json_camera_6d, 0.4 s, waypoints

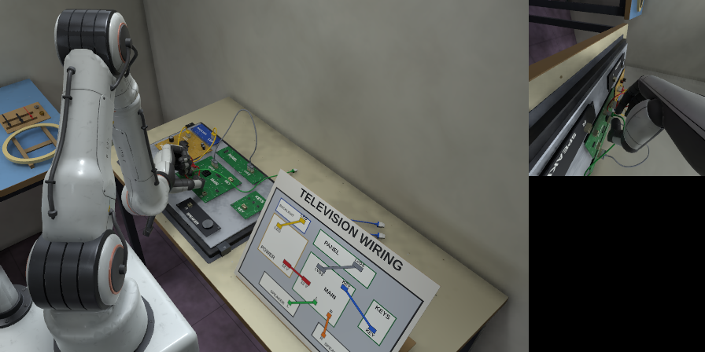R -192 -3 1345, 67 0 74, -64 -51 58, 2, tips 25 50 154, 26 84 156, 9 62 105, -14 57 94, -31 56 84. Base. Camera 967, 0 -74 -67
{"arm": {"position": [-0.192, -0.003, 1.345], "rotation": [-0.380, 0.858, 0.346, -0.636, -0.514, 0.576], "gripper": 0.002, "thumb": [0.025, 0.050, 0.154], "index": [0.026, 0.084, 0.156], "middle": [0.009, 0.062, 0.105], "ring": [-0.014, 0.057, 0.094], "little": [-0.031, 0.056, 0.084]}, "base": [0.000, 0.000, 0.000]}

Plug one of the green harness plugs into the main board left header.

{"arm": {"position": [-0.194, -0.003, 1.345], "rotation": [-0.382, 0.856, 0.347, -0.636, -0.516, 0.574], "gripper": 0.000, "thumb": [0.025, 0.054, 0.154], "index": [0.026, 0.079, 0.156], "middle": [0.009, 0.061, 0.105], "ring": [-0.014, 0.057, 0.093], "little": [-0.030, 0.056, 0.084]}, "base": [0.000, 0.000, 0.000]}
